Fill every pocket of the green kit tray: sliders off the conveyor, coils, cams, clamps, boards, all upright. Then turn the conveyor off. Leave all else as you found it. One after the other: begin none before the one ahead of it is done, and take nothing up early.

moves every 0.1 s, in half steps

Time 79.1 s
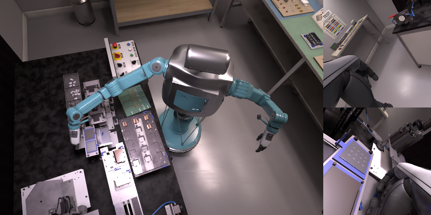C563 R388829353486599495502495400008t518530606i518563608m506544571e444780427 L663803348500600500529500596039t515490624i515416625m506456574e681796427

Rt500505498m500500497
Rm500500497
hold
Rm500500497
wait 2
R500496500m500500497
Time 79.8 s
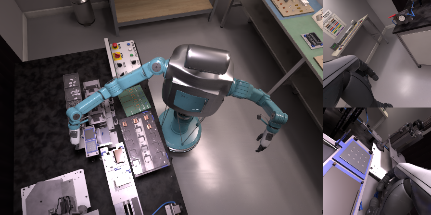C563 R389829353486599495502495400008t518530607i518563608m506544566e444780427 L663803348500600500529500596039t515490624i515416625m506456574e681796427

R500492500
R500484500t500504498i500496499m500501498
R500478500t500502499i500497500m500501500
R500470500i500497499m500500502
R500462503
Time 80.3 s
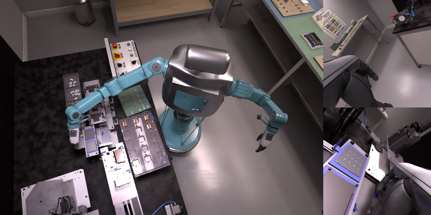C563 R389824353486599495502495400009t518530607i518563608m506544564e443779428 L663802348500600500529500596039t515490624i515416625m506456574e681796427

R499454523500492500500m500500502
R498454548500484500500
R496458578499476499500t500503499m500500501
R496464597499472499500t500503498i501496498
R498470609500470500500t500504498m500500499
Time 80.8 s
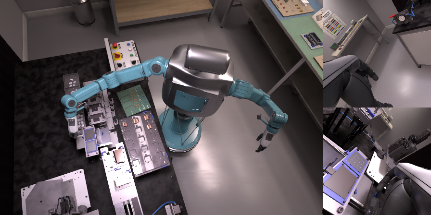C563 R388814365487599493515494401009t518530607i518563608m506544566e439776441 L663803347500600500529500596039t515490624i515416625m506456574e681796427

R502476613501470499500t500505498i501495498m500500498
R506478615501472499500
R509480612499474499500t501506497i501494497m500501498
R516482611500474497500
R522486611501476499500t500507497
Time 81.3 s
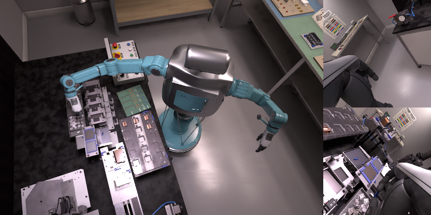C563 R390807397489599489541494409009t518530607i518563608m506545563e439772462 L663802348500600500529500596039t515490624i515416625m506456574e681796427

R529488610501478499500
R538490610501480499500
R546494608501482499500e535528561
R555498602501484499500e540518572
R565502595501486499500e548508584
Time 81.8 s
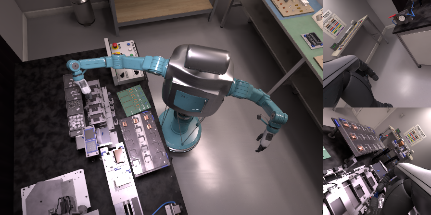C563 R400804425491599487557494418009t518530607i518563608m506545563e448779479 L663803348500600500529500596039t515490624i515416625m506456574e681796427

R575504586501488499500e558502588
R585508576501490499500e568496590
R593512569501492499500e577498584
R599516558
R603520549500498497500
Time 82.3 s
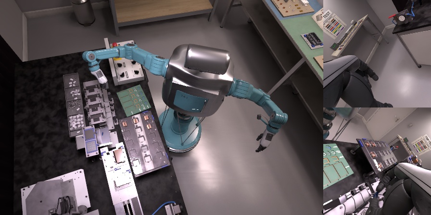C563 R423807445491599487563496423009t518530607i518563608m506545563e467781501 L663803348500600500529500596039t515490624i515416625m506456574e681796427

R606524537500500497500
R608530530500502497500
R607534523500504497500
R607540518500506497500
R606546513500510497500
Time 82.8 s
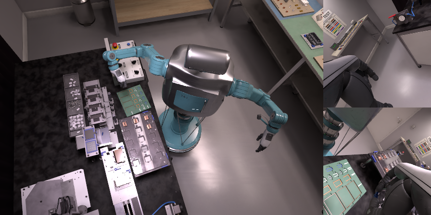C563 R449813452491599488562496422009t518530607i518563608m506545563e494789509 L663802348500600500529500596039t515490624i515416625m506456574e681796427

R604552509499510499500
R597558504499510499500
R592566501500512497500e626496488
R581578501500514497500e612470496
R569586501499514499500e589456501
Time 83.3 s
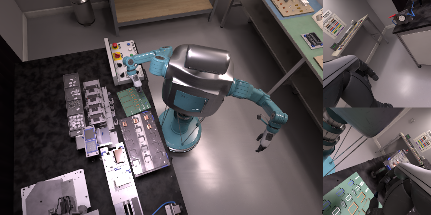C563 R477832454491599489553495415009t517530607i518563608m506545563e528790508 L663802347500600500529500596039t515490624i515416625m506456574e681796427

R550590500500514500500e558458506
R534588501500512500500e524466511
R518574502500510500500e504480510
R507552502500506500500e490490510
R503526500e491496505
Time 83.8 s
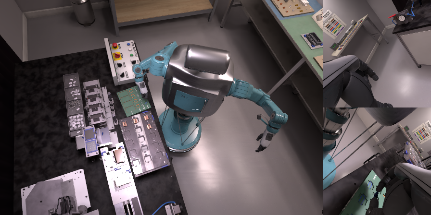C563 R485851454490599489544495410009t517530607i518563608m506545563e535783510 L663803348500600500529500596039t515490624i515416625m506456574e681796427

R500508500t501506497i501495498e497498503
Rt501504498i500496499
R500500500t501503498i500497499m500499501
R500502500m500499502
R501510501m500499503e497498503
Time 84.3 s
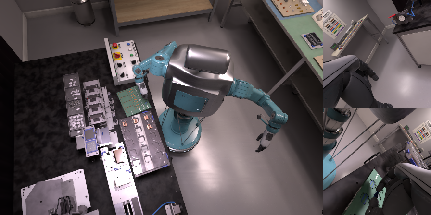C563 R485854454490599489544495410008t518530606i518563608m506544564e534783510 L663803348500600500529500596039t515490624i515416625m506456574e681796427

R503518503e494496505
R503520503e490496507
R503520503e490496507
R501516501e486494508
R500512500e487494507
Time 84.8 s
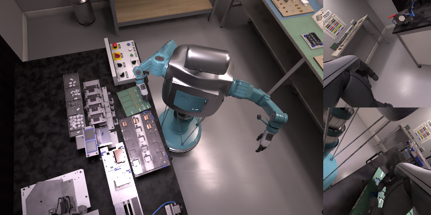C563 R486858455490599489544495410008t518530606i518563608m506544566e531781512 L663803347500600500529500596039t515490624i515416625m506456574e681796427

R500510500e487494507
R500510500e487494507
Re490494507
hold
hold
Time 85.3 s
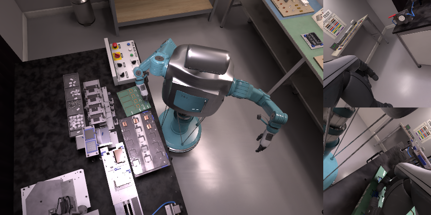C563 R485860455490599489544495410008t518531606i518563608m506544566e529780513 L663803348500600500529500596039t515490624i515416625m506456574e681796427

hold
Rt499502500
Rt500501500i500499500e488490508
R500496500501500501500t500499500i500501500
R500492500i500502500e488482511
R500484500500500500500t500497500i500503500
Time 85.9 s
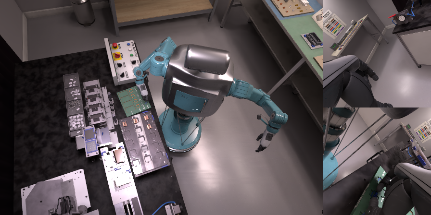C563 R485860455489599490544496410009t518530606i518564608m506544566e527778515 L663802347500600500529500596039t515490624i515416625m506456574e681796427

R499474499t499501500i500499499m500499508
R495460491501494499500m500500506
R486450483501488499500m500500506e480494508
R469444464501484499500
R455444443501480499500
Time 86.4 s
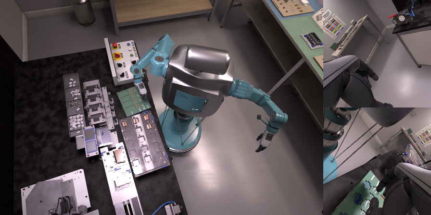C563 R482848450491599490550496414008t517531606i518563608m506543573e521775517 L663803348500600500529500596039t515490624i515416625m506456574e681797427

R448446430503478497500e391536492
R444448426503478497500e399566469
R442452423503482497500e398572453
R439454423503486497500e384548450
R439458423503492497500
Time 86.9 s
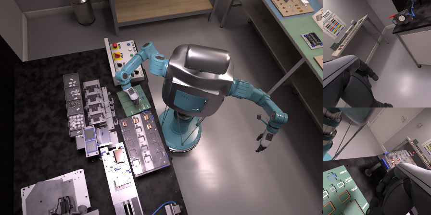C563 R468835431495600492565497424008t517531606i518563608m506543574e491788509 L663803348500600500529500596039t515490624i515416625m506456574e681796427

R440458422503496497500
R442460420503500500500
R440462419503506500500
R439464420501512499500
R439464420501518499500
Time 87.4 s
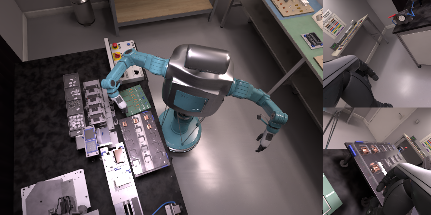C563 R452824410497600495563498422008t517531606i518563608m506543574e463788492 L663803347500600500529500596039t515490624i515416625m506456574e681796427

R439464420501522499500
R440466419501526499500
R440468419501532499500
R439470420501536499500
R442474423501536499500e451446448
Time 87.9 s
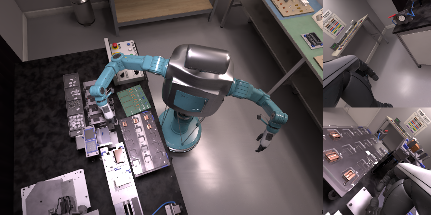C563 R435815388498600499541500409008t517531606i518563608m506543574e446779475 L663802348500600500529500596039t515490624i515416625m506456574e681796427

R446478428501536499500e456440453
R453484435500534497500
R458490443499530499500
R470502459500522500500
R482512475500514500500
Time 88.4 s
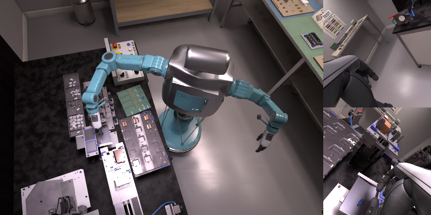C563 R423811372500600501514501401007t517531606i518563608m506543574e437763464 L663802347500600500529500596039t515490624i515416625m506456574e681796427

R492512488497508500500
hold
R501504499
hold
hold
